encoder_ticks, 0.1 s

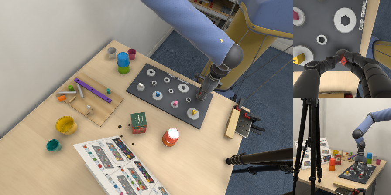R joints 74 63 -108 134 -69 -22 -6, 415 -311 48, -8 6 -100, -95 30 9, 11, tips 0 -17 176, 15 16 177, -15 16 177. Torso joints 743. Base. Camera 930 -578 783, -49 -4 -87, -20 98 7
2892,2769,823,3569,1258,1803,1978,11,0,-17,176,15,16,177,-15,16,177,743,0,0,2048

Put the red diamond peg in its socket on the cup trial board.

2892,2769,823,3569,1258,1803,1978,22,0,-24,176,15,22,177,-15,22,177,743,0,0,2048
